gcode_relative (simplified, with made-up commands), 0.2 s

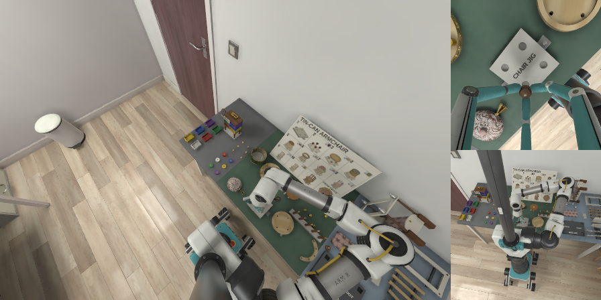R 318 41 856, 0 0 -100, -98 -18 0, 18, tips 0 -16 198, 13 8 198, -12 8 198. Base. Camera 113 42 1773, 30 33 -89, 74 -68 0

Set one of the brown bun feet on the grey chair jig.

G91 G1 X-0.4 Y0.2 Z-10.8 A0.0 B0.0 C0.0 S3.0
